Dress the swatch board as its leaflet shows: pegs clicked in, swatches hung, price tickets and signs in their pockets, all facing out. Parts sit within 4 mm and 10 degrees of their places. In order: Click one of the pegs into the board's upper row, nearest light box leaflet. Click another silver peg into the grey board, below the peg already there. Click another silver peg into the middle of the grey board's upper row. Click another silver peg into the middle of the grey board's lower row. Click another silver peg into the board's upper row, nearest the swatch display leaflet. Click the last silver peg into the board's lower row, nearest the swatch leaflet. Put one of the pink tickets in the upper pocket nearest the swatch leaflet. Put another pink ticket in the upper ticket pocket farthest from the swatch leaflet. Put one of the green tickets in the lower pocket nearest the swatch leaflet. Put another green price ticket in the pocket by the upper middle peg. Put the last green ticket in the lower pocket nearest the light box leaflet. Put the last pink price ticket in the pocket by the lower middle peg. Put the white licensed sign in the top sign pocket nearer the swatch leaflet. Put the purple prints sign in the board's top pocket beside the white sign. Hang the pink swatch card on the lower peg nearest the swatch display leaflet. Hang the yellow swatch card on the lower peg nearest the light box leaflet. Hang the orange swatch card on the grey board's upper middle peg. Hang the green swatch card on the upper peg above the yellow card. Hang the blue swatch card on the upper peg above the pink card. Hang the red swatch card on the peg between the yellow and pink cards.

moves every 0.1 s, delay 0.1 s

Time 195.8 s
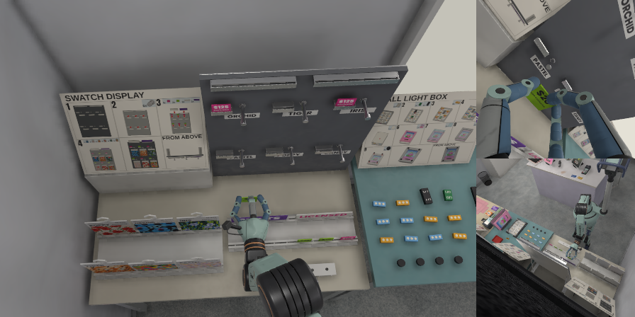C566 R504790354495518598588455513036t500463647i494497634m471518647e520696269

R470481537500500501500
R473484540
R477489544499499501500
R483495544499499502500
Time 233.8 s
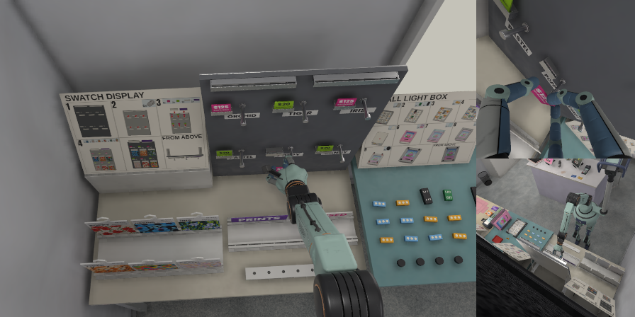C566 R532783380492562578588467535037t500462647i494497634m470517647e543687267

R491501537
R496503527
R499502518
R500501509
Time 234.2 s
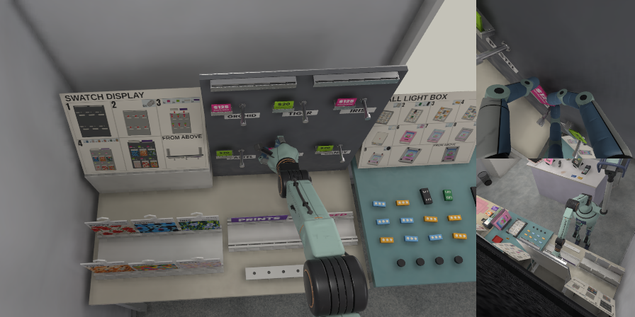C566 R530784393492562578588467535037t500462647i494497634m470517647e542695273

hold
hold
hold
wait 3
R502500500501500501500
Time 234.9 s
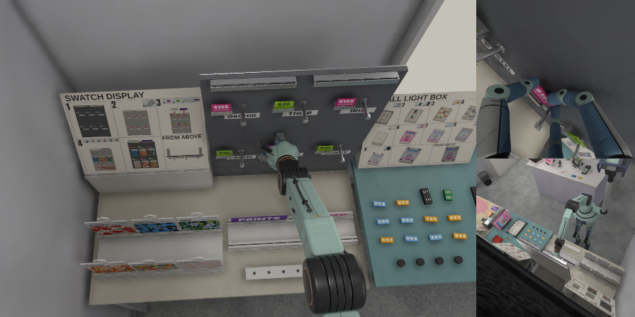C566 R530784394492562578588467535037t500462647i494497634m470517647e542696274

R503501499502501503500
R502502499502500504500
R500502499
R500503499
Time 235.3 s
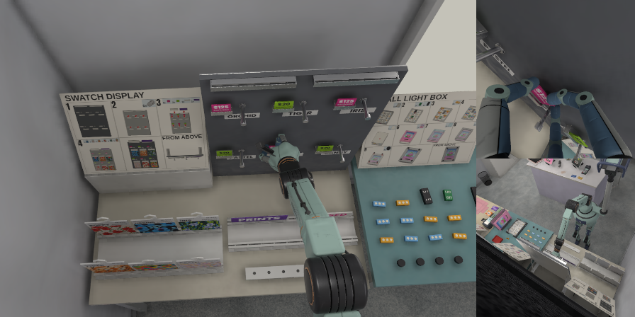C566 R530784393490560580589470534037t500462647i494497634m470517647e543696274

R500503500
hold
R501501500
R502502500
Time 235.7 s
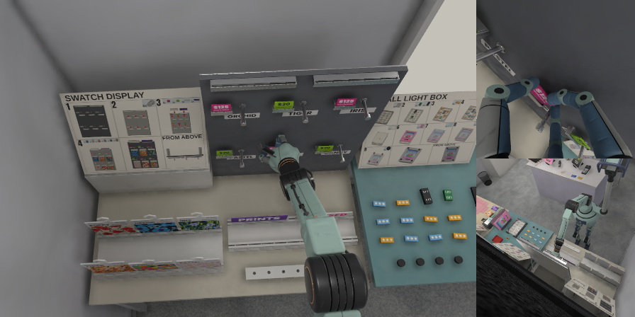C566 R530785393490560579589470534037t500462647i494497634m470517647e543696274

hold
R501501500500500499500
R500501500500500498500
R498502500500501497500
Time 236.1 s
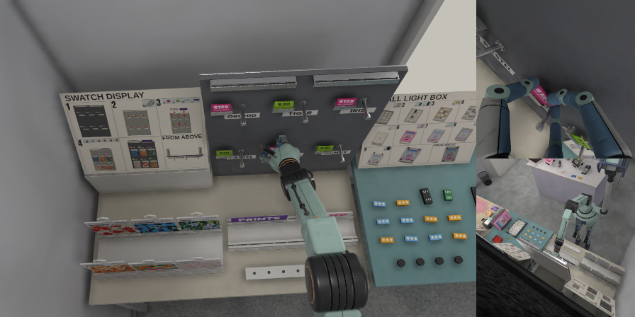C566 R531786393491560579589469534037t500462647i494497634m470516647e543697274

R498503500500501497500
R498504500500500496500
R498504500500500496500
R498504500500500496500
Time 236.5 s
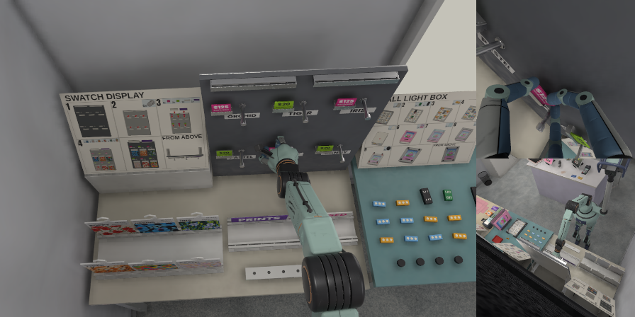C566 R530788393494560580587464533037t500462647i494497634m470516647e541698275

R498504499500500497500
R499503499500500498500
hold
hold
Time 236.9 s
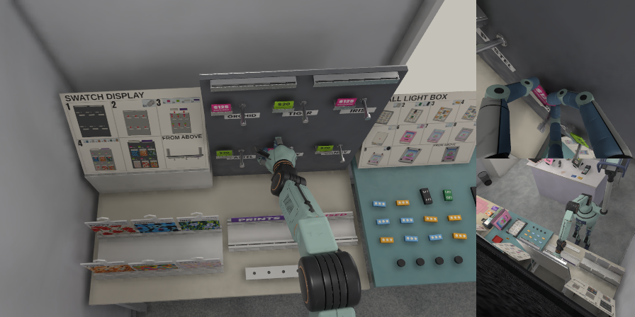C566 R529789393497560580586461533036t500462647i494497634m471517647e540698275

R500500500
hold
hold
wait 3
R500501501500500501500t500485500m489506500
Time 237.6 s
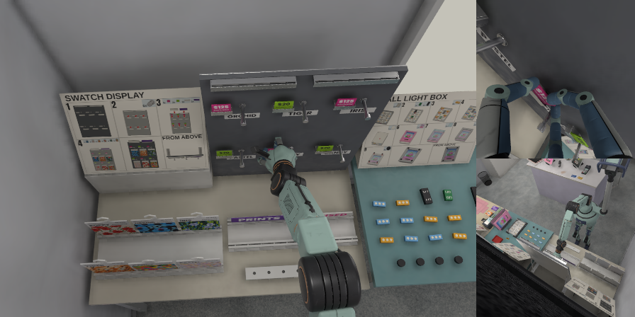C566 R529789393497561580586461533036t500462647i494497634m471517647e540698275

Rt500479499m488507500
Rt500478499m488507500
R500499500t500493499m494504499
Rt500505500m501500500
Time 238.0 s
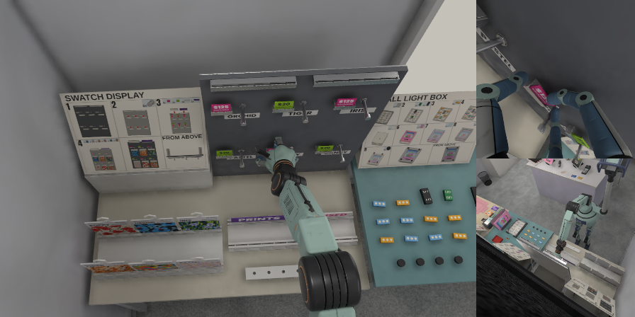C566 R529789393496561579586462533059t500441646i494497634m459523647e541698275

Rt500509501
Rt500507501
Rt500504500m502499500
Rt500502500
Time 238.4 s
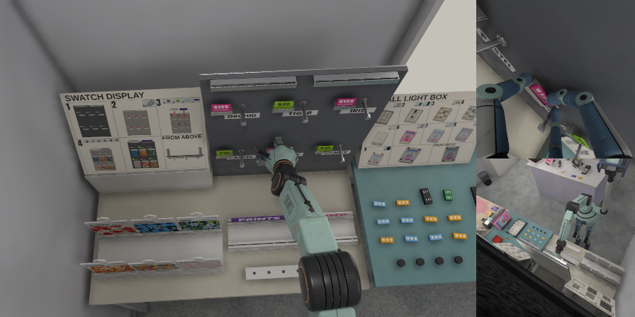C566 R530789393496560580586462533050t500451646i494497634m462522647e541698275

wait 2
R500498500
R500496498
R501495491
R501496484500499499500
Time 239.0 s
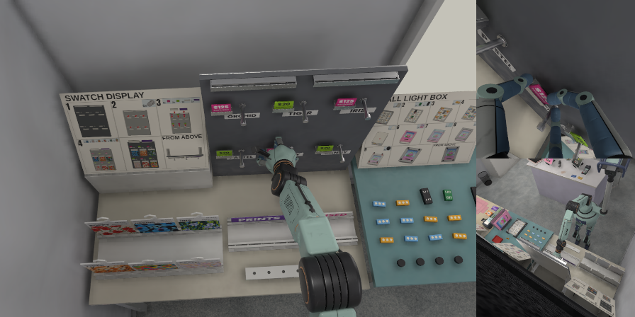C566 R530787392496561580586462533050t500451647i494497634m462522647e541696274

R503497474500496494500
R505498466499491488500
R508499468499485480500
R511501473500481473500
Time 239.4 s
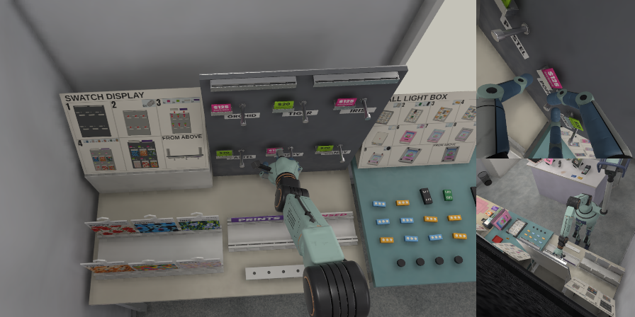C566 R532786379496561579573447544050t500451647i494497634m462522647e542688267

R512503479501479470500
R513504483502478469500
R515506485502478469500
R516506487502478470500
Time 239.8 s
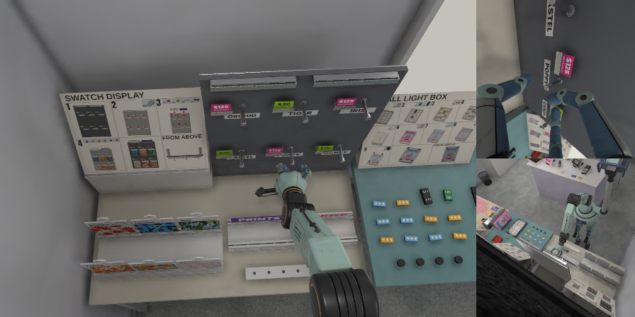C566 R537788371499560580524423559050t500451647i494497634m462522647e544684264

R516507488502479470500
R517508489502479470500
R518509490501479470500
R519509491501479470500
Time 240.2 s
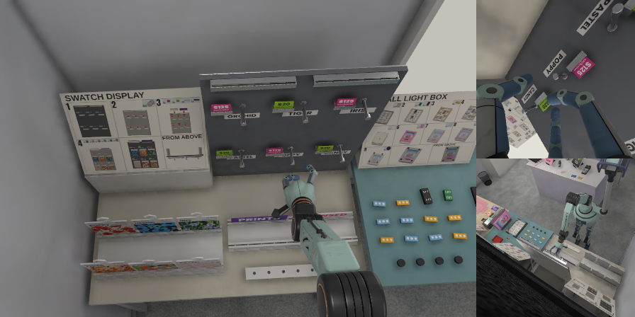C566 R545791366500558581468423555050t500451647i494497634m462522647e547684264

R519510492502479469500
R519510493502479469500
R519510494502479469500
R520511494502479469500
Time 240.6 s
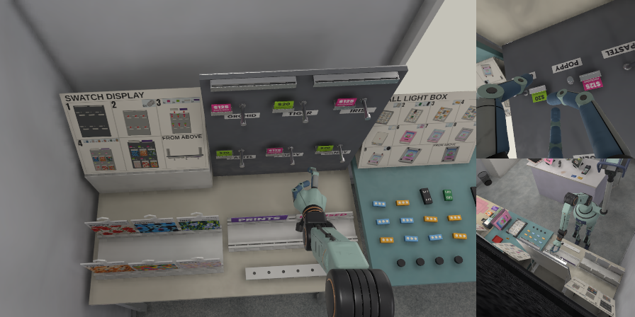C566 R554796363501555583422449535050t500451647i494497634m462522647e551686266

R519512494502479469500
R519512495503479469500
R519512496503480470500
R519514495503479469500
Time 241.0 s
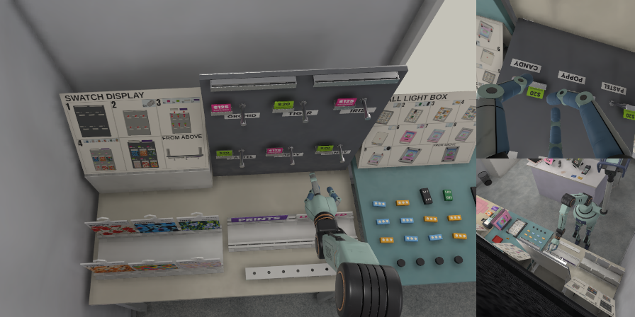C566 R562801360500552585400491505050t500451647i494497634m462522647e557690269

R519514496503480469500
R518515496503480470500
R517516496504479470500
R517518496505479469500
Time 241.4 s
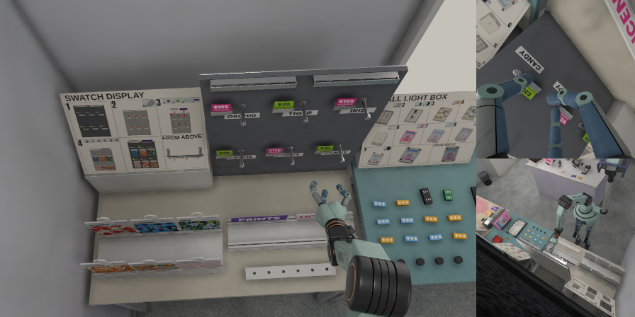C566 R570807358496549587411538475050t500451647i494497634m462522647e564696273

R516519497505480469500
R514520498505480470500
R512522498506480470500
R512525497507481470500
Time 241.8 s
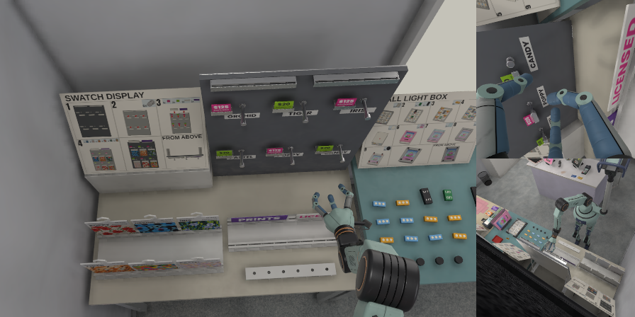C566 R576817357491545589449575457050t500451647i494497634m462522647e572706277

R510529498506483475500
R507533499504487481500
R503527500502493489500
R501519499
